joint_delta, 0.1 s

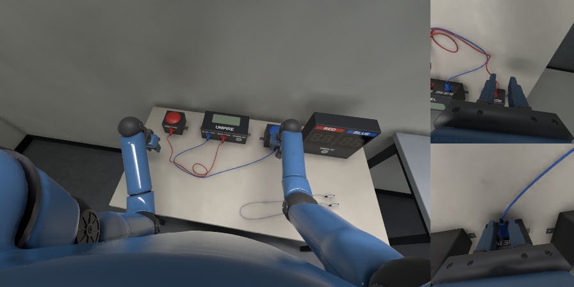R joints -1 23 67 0 -80 1, 616 -206 50, 18 0 -98, -1 100 0, 28. L joints 22 3 112 5 -103 -21, 463 349 143, 21 0 -98, 1 100 0, 28. Torso joints 759. Base. Camera 97 12 869, 51 9 -85, 17 -99 0

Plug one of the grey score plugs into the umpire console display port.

R501481543500479501501 L500499502500500500500 B500500500
